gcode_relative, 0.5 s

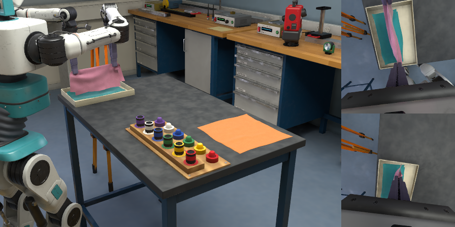R 578 -111 115, 0 0 -100, -51 -86 0, 3. L 406 -10 114, 0 -1 -100, -51 -86 1, 3. Base. Camera -955 -1218 628, 82 43 -39, 46 -89 -2

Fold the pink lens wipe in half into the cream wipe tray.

T1 G91 G1 X13.2 Y22.0 Z19.5 A0.0 B0.0 C0.0 S4.5
T2 G91 G1 X13.3 Y21.8 Z19.2 A0.5 B-0.1 C0.0 S4.4
